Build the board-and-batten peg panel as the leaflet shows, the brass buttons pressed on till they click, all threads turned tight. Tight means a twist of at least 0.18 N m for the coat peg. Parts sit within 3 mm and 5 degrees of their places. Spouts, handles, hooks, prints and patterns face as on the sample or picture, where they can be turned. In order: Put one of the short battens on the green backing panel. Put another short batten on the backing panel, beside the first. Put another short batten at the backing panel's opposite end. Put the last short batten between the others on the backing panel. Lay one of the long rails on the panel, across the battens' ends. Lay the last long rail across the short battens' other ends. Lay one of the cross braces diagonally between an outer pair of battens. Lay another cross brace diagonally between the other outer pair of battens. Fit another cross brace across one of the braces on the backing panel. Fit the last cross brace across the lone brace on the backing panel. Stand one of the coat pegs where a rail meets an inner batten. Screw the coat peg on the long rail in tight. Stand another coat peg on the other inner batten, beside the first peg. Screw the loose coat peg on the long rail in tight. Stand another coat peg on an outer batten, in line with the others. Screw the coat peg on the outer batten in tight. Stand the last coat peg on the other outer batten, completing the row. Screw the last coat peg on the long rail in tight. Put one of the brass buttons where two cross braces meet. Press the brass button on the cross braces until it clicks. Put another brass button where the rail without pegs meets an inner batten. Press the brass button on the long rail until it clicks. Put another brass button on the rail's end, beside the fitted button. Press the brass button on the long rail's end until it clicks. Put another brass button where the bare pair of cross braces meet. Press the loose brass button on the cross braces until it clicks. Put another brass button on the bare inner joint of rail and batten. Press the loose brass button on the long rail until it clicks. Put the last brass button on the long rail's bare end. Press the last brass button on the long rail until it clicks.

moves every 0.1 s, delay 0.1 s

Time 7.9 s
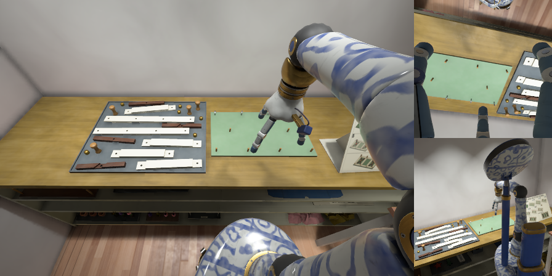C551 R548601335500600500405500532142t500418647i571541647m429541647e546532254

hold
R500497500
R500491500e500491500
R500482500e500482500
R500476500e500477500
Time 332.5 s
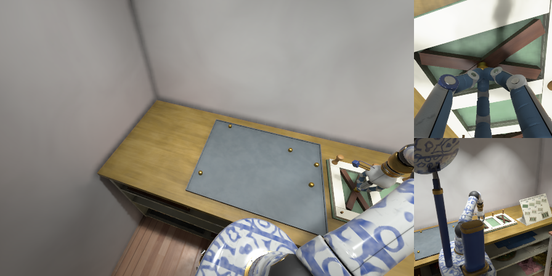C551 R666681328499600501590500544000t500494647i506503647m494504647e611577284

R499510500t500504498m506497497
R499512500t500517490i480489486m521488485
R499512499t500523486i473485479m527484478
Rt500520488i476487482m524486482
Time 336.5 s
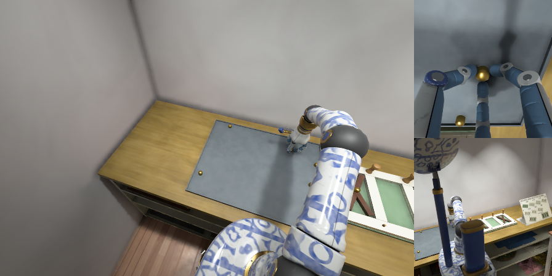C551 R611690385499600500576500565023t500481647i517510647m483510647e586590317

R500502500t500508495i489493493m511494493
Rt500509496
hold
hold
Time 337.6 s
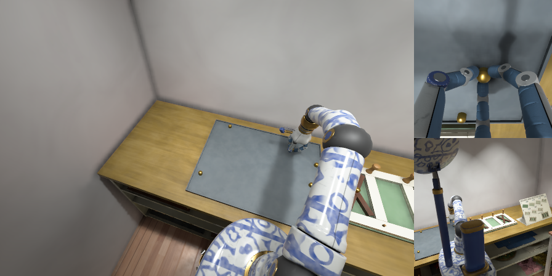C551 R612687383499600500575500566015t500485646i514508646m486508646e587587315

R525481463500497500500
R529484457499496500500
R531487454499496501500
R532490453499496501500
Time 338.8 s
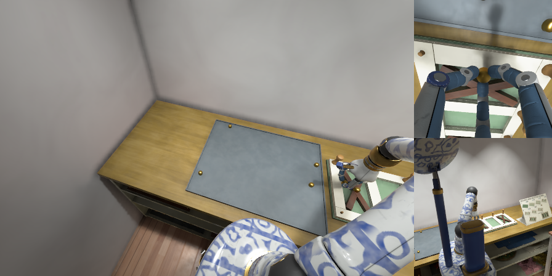C551 R647675331499600501564500577015t500485646i514508646m486508646e604565280

R531502453499496500500
R531503452499496500500e515506472
R530504454500497500500
R529504457500497500500
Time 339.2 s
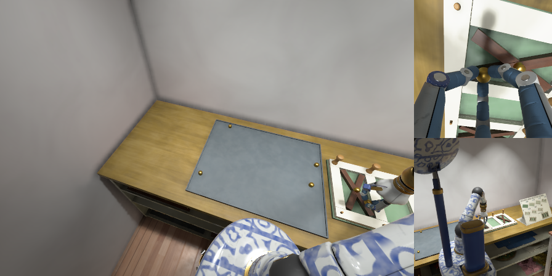C551 R661676311499600500560500580015t500485646i514508646m486508646e610566268

R523506466
R516507476499498499500
R508506487
R503505495
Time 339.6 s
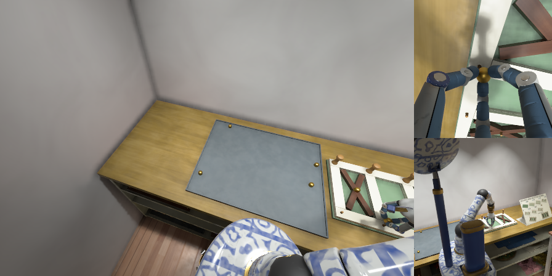C551 R672678293499600500556500583015t500485646i514508646m486508646e615569260

hold
hold
hold
hold
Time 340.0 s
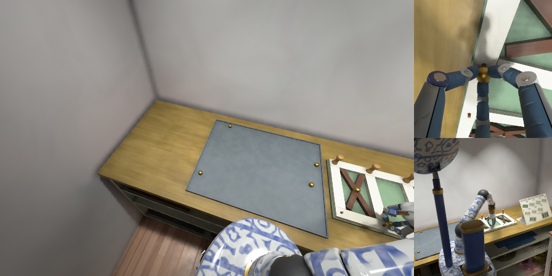C551 R673679292500600500556500583015t500485646i514508646m486508646e615570260

hold
R500501501501500500500
R500503501
R499505501
R499505501
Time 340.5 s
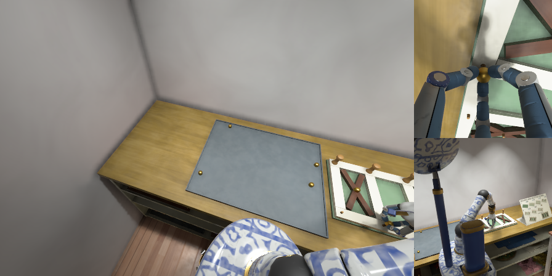C551 R673680292500600501556500583015t500485646i514508646m486508646e616570260

R499505500
R500506500
R500506500
R500505500
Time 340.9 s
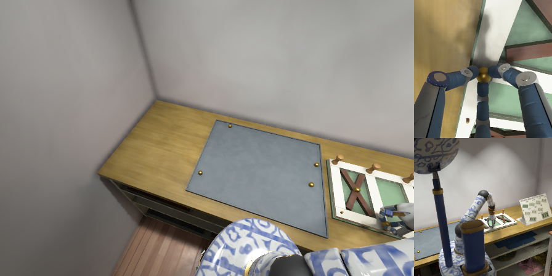C551 R673683293499600501556500583015t500485646i514508646m486508646e616572260

R500506500
hold
hold
Rt500507497i491493495m509495496
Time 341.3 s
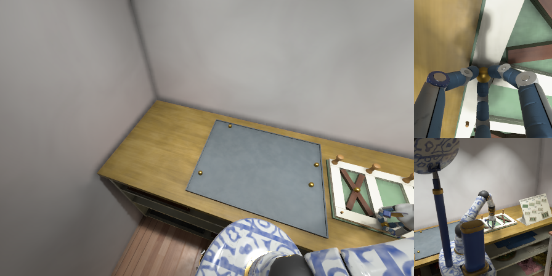C551 R673685292500600501556500583015t500485646i514508646m486507646e617573260

Rt500503499i496497498m504498498
R500499500t500499500i500501500m500500499
Ri501501500m499501500
R500498500t500499500i501501500m499501500
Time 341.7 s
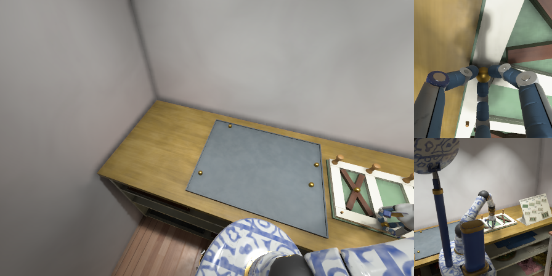C551 R673684292500600501556500583018t500483646i515509646m485508646e617573260

R500497500t500498500i502501500m498501500
R500493500t500496500i503502500m497502500
R500489500t500502500i498499500m502499500
R500488500t500504500i496498500m504498500
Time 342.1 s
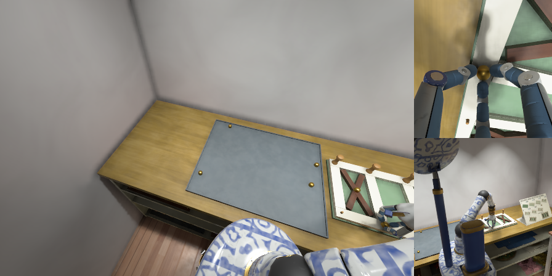C551 R673682292500600501556500583023t500481646i517510646m483509646e616572260

R500490501i496498500m504498500
R500494501t500505500i496497500m504498500
Rt500504500i496497500m504498500
Rt500504500i496497500m504498500
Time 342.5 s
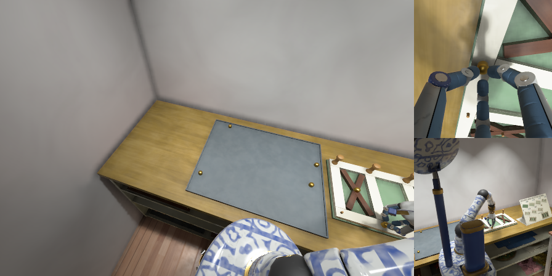C551 R673679293500600501556500583013t500487646i513508646m487507646e615570260

R500501500t500505500i496498500m504498500
R500503500i496498500m504498500
R500505500t500505500i496498500m504498500
R500505500t500505500i496497500m504498500
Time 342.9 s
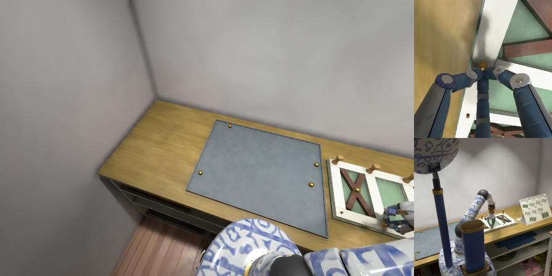C551 R673680293500600501556500583002t500492647i508505647m492505647e615570260

R500505500t500502500i497498500
R500506500t500506497i492495496m508495496
R500508500i491495494
R500510500m508495495
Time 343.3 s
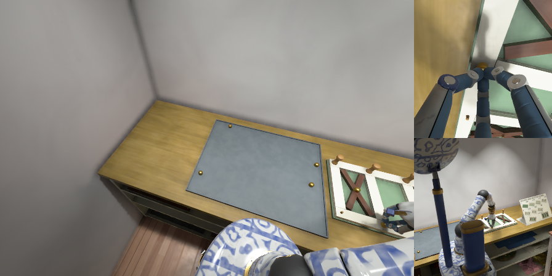C551 R674681293500600501556499583000t500493647i508504648m493505648e616571260

R500512500
Ri491495495
hold
hold
R500500500t500505497i493496496m507496496
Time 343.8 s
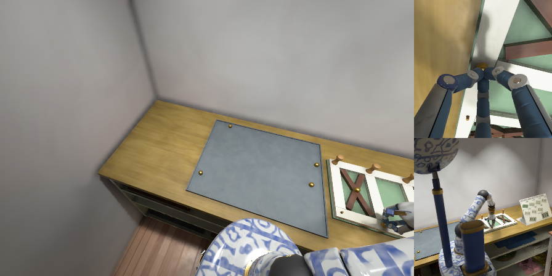C551 R674681293500600500556500583001t500493647i508505647m493505647e617571261

R498489501t500497499i500500498m499500498
R490484503t500488500i509505499m491505499
R479485506t500485500i512507500m488507500
R467490511
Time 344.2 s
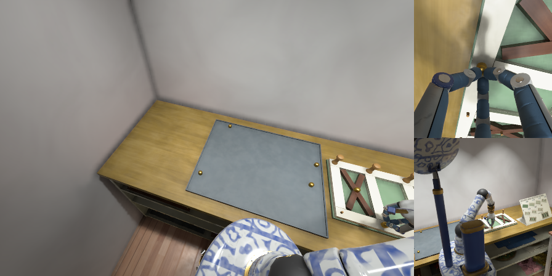C551 R671677294500600501556500583010t500486646i511506646m489506646e614568260

R458493514
R451494516
R448495517e477478505
R446497518e477480506
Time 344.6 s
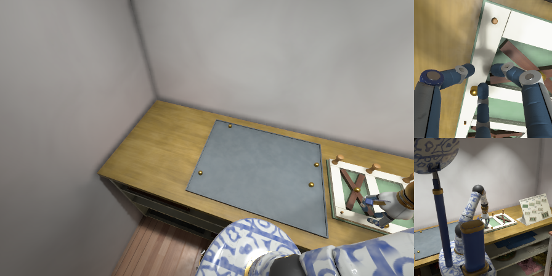C551 R652674299500600500556499583028t500478646i519511646m481511646e605558263

R445498518
R445498518
R446498518
R446499518
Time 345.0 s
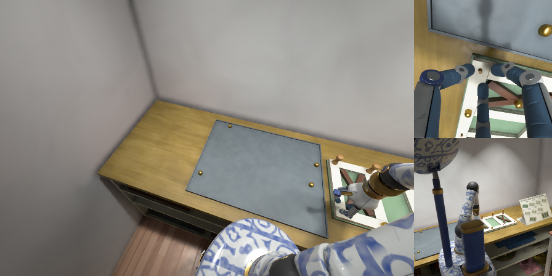C551 R632673306500600500556499583028t500478646i519511646m481511646e594550267

R446499518
R446500517
R446500517
R446500518
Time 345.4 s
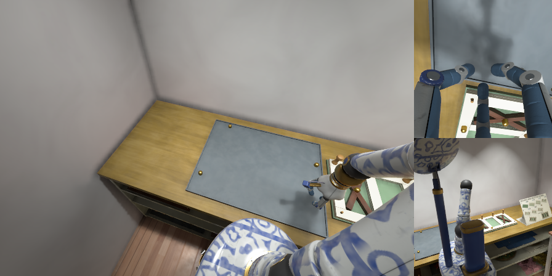C551 R605673314500600500556500583028t500478646i519511646m481511646e583545272

R446500519
R445500518
R446500518
R445501517
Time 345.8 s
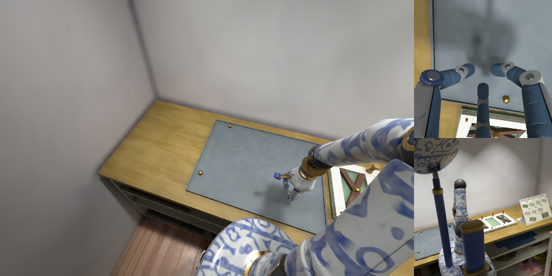C551 R582673322500600500556500583028t500478646i519511646m481511646e572542278

R446501518
R446501518
R446502517e484504514
R446502517e484505515
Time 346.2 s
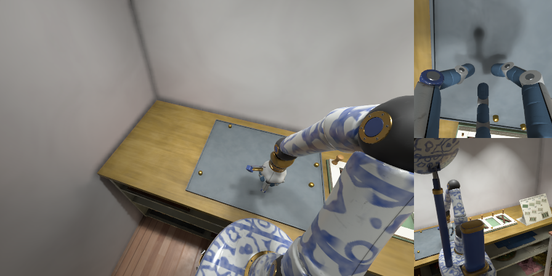C551 R559674329500600500556500583028t500478646i519511646m481511646e562542284

R447502518501500502500e480505516
R446502518e477506517
R446502517e477508517
R446502517
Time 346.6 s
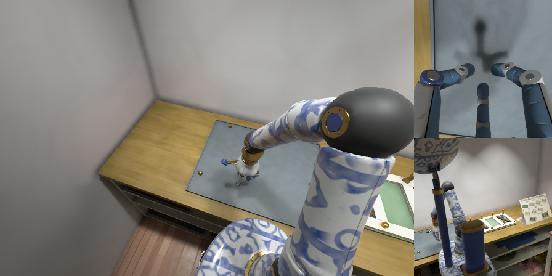C551 R536675336499600500556500583028t500478646i519511646m481511646e553545291

R446503518
R447504517
R447504517
R448504517
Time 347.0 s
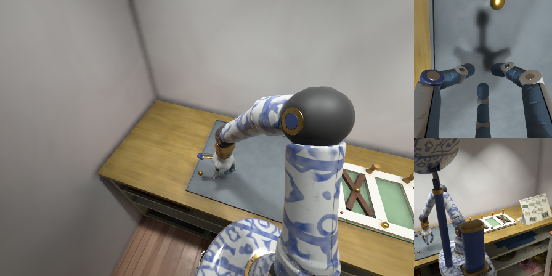C551 R512676344499600500556500583028t500478646i519511646m481511646e542550299

R452505515
R461506512
R472507509
R486504505
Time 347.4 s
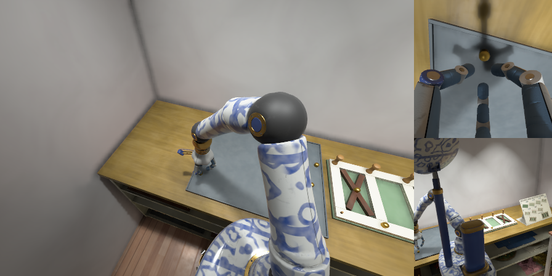C551 R495678349499600500556500583028t500478646i519511646m481511646e531557305

hold
hold
R501500500
hold
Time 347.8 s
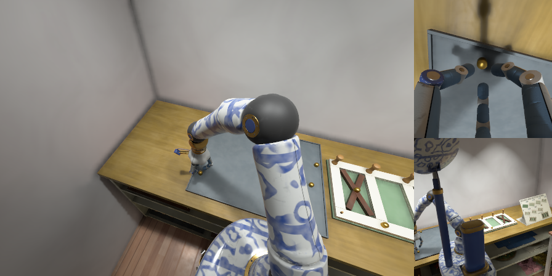C551 R491679351499600501556500583028t500478646i519511646m481511646e529558306

hold
R501504499
R502510499499500499500
R502513499
R501514500
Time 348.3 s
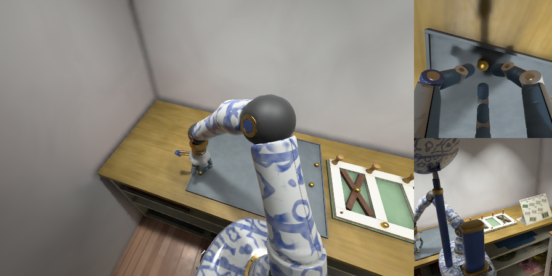C551 R492682350500600500556501583028t500478646i519511646m481511646e528560307

R500515499
R500516500
R500513500
R500508500t500502500i498499500m502499500
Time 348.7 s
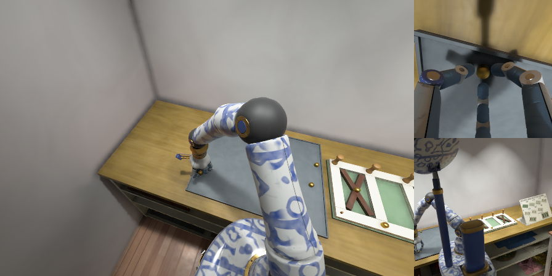C551 R492689350500600499556501583028t500478646i519511646m481511646e527563310

R500504499t500508500i493496500m507496500
R500502500t500507500i495497500m505497500
Rt500503499i495497498m505497498
Rt500505497i491495495m508495495
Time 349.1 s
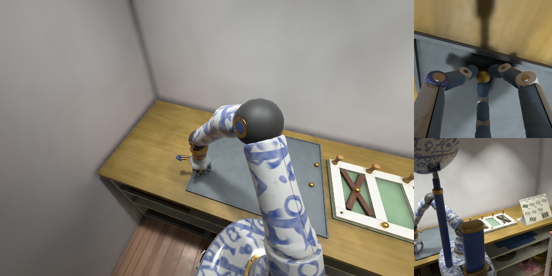C551 R492690350500600500556500583018t500483647i515509647m485509647e526565311

Rt500507496i489494494m511494494
Ri491495495m509495495
Rm509495496
hold
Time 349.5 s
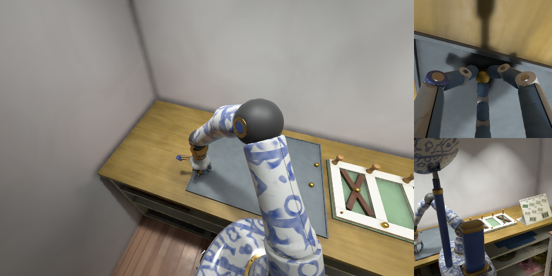C551 R492690350500600500556500583016t500483646i514508646m486508645e526565311

hold
R504492498
R510484497500499500500e512488494
R520481493e519483490
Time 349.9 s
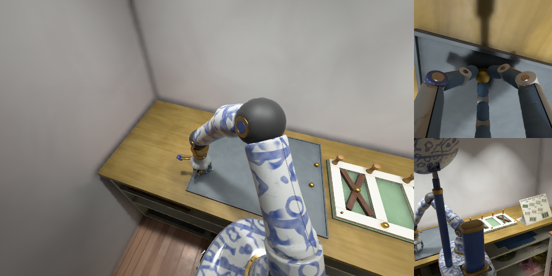C551 R493688350500600500556500583016t500483646i513508645m486508646e526564310

R531482490500498500500
R540483487
R547485486500498500500
R551489484499497500500
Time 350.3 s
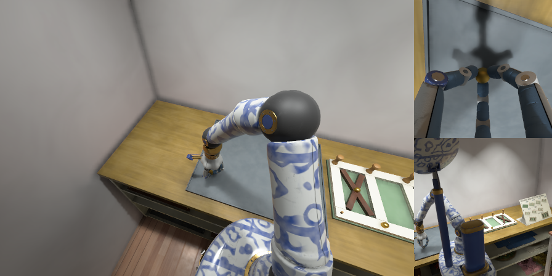C551 R505682346499600500554500584016t500483646i513508645m486508646e536556305

R551491484499497499500
R551493484499497499500
R551494484
R551495484500498500500
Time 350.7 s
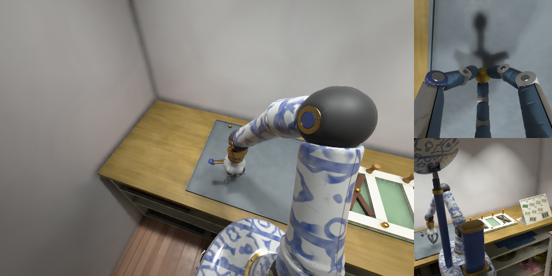C551 R529677339499600500550500587016t500483646i513508645m486508646e548548297

R551495484500497500500
R552496484499497499500
R552497484499497499500t500507497i492494496
R552498484
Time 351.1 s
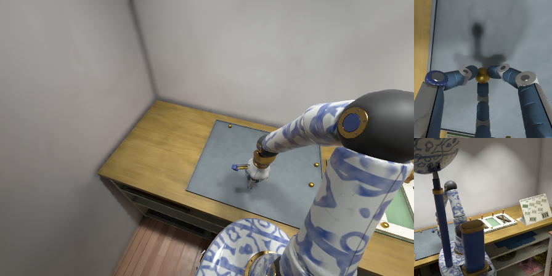C551 R551676332499600500546500589016t500483646i513508645m486508646e558545290

R552498483500498500500e526498483
R552498484500497499500e526499483
R552498484500497499500
R551499484500497499500
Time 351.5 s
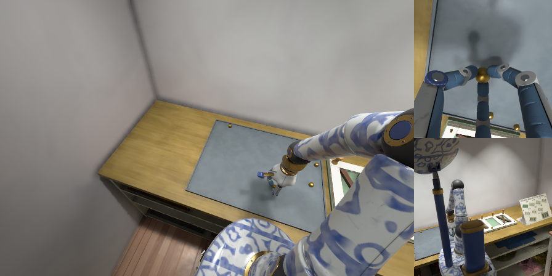C551 R573675325499600500543500590016t500483646i514507646m487508646e569543282

R552500483m508494496
R552500483499498500500
R552500483499497500500
R551501484500497499500
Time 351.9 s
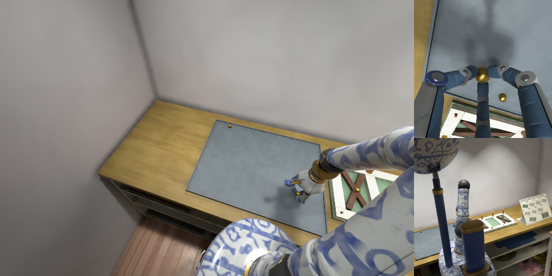C551 R595675318499600500539501592016t500483646i514507646m487508646e580545276

R551502484500497499500
R552502484
R552502483500498499500
R549503484500497499500
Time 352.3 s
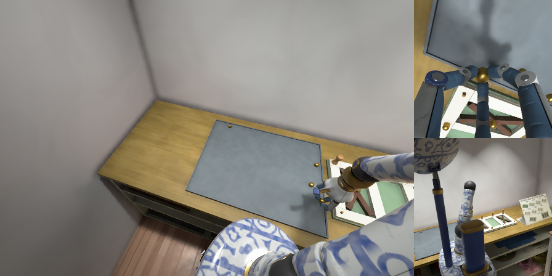C551 R618676311499600500536500593016t500483646i514507646m487508646e590548270

R545504485
R537505488500498499500
R527506492
R514506496
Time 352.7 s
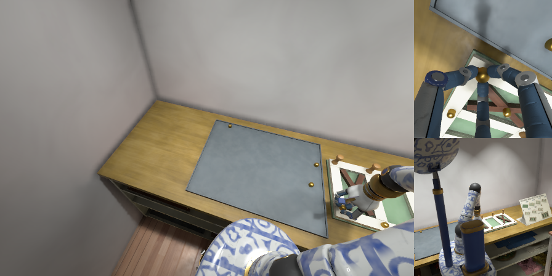C551 R635678305499600500532500595016t500483646i514507646m487508646e599554266

R504504499
hold
Ri492495496m507493495
R500500500
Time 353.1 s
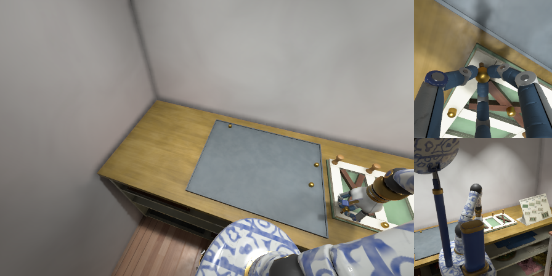C551 R638679305499600500532500595016t500483646i514507646m487508646e601556265

hold
hold
R499502500
R499504499
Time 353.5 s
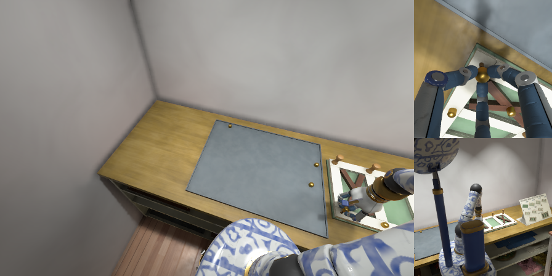C551 R638679305500600500532500595016t500483646i514507646m486507645e601556266

R500505499
R500505499t500508496m508495496
R500506500e505504499
R500506500
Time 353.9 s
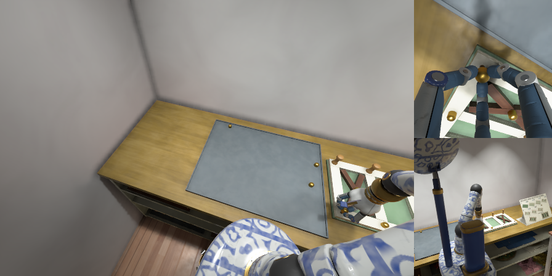C551 R638682305500600500532500595016t500483646i514507646m486507645e602556266

R500506500
R500505500
R500505500
R500504500
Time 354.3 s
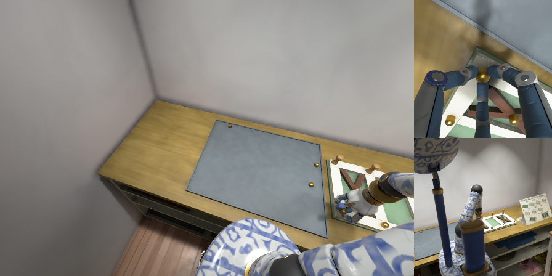C551 R638684305500600500532500595016t500483645i514507646m486507645e604558266

hold
R499500500
hold
Rt500507497i493495496
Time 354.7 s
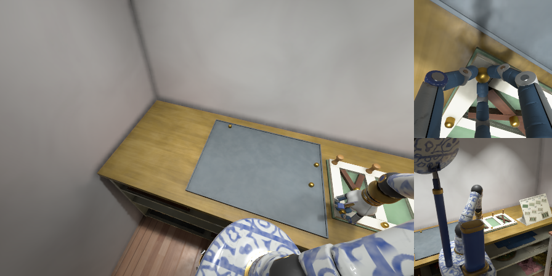C551 R638685305500600500532500595016t500483645i514507646m486507646e604559266

Rt500503498i497498498m504498498
R500499500t500499500i501500500m500500501
Rm499500500
R500499500t500499500i501501500m499501500
R500498500t500498500i502501500m498501499
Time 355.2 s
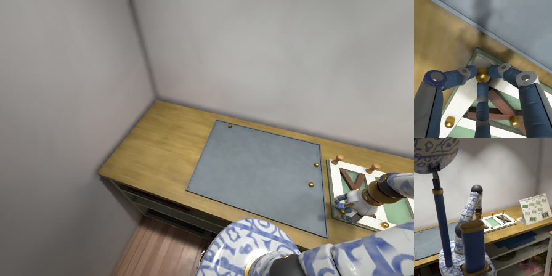C551 R638685305500600500532500595018t500482646i515508646m485508646e604559266

R500497500t500497500i502501500m498501500
R500495500t500498500i502501500m498501500
R500491500t500499501i501501501m499501501
R500488500t500503501i497499501m503499501
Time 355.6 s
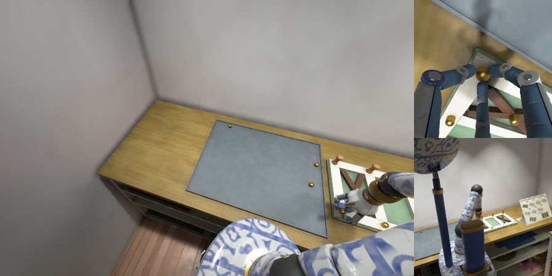C551 R638684305500600500532500595023t500479646i517509646m483509646e604558266

R500488500
R500492499t500505500i495498500m504498500
Rt500505500i495497500m505498500
Rt500505500i495497500m505498500
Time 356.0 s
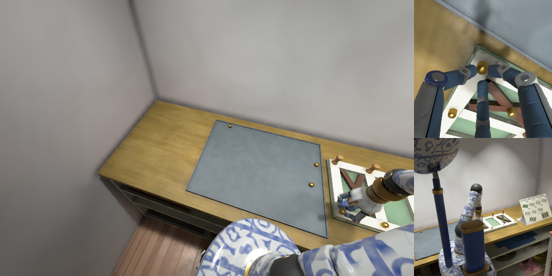C551 R638680305500600500532500595019t500482647i515509647m485508647e602556265

Rt500505500i495497500m505497500
R500502500t500505500i495497500m505497500
R500504500t500505500i495497500m505497500
R500505500t500505500i495497500m505497500
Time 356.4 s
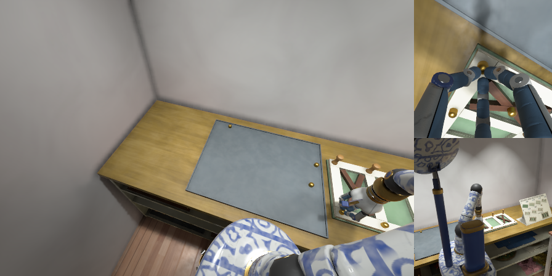C551 R638679304500600500532500595007t500488647i509505647m490506647e602556265

R500505500t500505500i496498499
R500506500t500506497i492495495m508495495
R500508500t500505497i492496496m507496496
R500510499t500505497m508496496
